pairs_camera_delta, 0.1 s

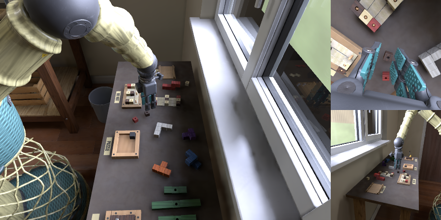R -79 -31 1004, -2 67 74, 42 67 -61, 31. Base. Camera 779, 1 -68 -73

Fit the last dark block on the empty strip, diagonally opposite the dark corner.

position x=+5 y=+11 z=+1 rotation rx=-0.4 ry=-1.1 rz=-1.1 | base forward=+0 left=+0 turn_left=+0.0
